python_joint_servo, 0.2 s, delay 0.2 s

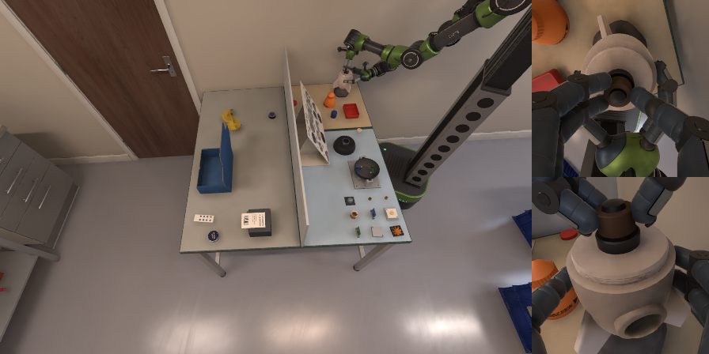R joints -17 6 51 113 -41 -28, 604 -4 933, 94 23 -26, 23 -97 0, 79, tips 0 -47 145, 12 49 146, -12 50 146. L joints -16 28 61 39 -77 103, 611 -5 993, 0 0 -100, 3 -100 0, 16, tips 0 17 145, 12 -16 146, -12 -17 147. Torso joints 836. Base. Camera 351 1461 2003, 29 -44 -85, -88 -47 -5
right.servo_j([-0.290, 0.100, 0.899, 1.972, -0.713, -0.493])
right.gripper.move(0.079)
right.move_thumb(0.000, -0.047, 0.145)
right.move_index(0.012, 0.049, 0.146)
right.move_middle(-0.012, 0.050, 0.146)
left.servo_j([-0.287, 0.481, 1.067, 0.676, -1.349, 1.799])
left.gripper.move(0.016)
left.move_thumb(0.000, 0.017, 0.145)
left.move_index(0.012, -0.016, 0.146)
left.move_middle(-0.012, -0.017, 0.147)
torso.move(0.836)
base.move(0.000, 0.000, 0.000)

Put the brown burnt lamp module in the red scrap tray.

right.servo_j([-0.291, 0.101, 0.897, 1.970, -0.710, -0.493])
right.gripper.move(0.064)
right.move_thumb(0.000, -0.019, 0.141)
right.move_index(0.012, 0.025, 0.144)
right.move_middle(-0.012, 0.029, 0.144)
left.servo_j([-0.270, 0.416, 1.237, 0.664, -1.426, 1.828])
left.gripper.move(0.001)
left.move_thumb(0.000, 0.001, 0.138)
left.move_index(0.012, -0.003, 0.141)
left.move_middle(-0.012, -0.002, 0.142)
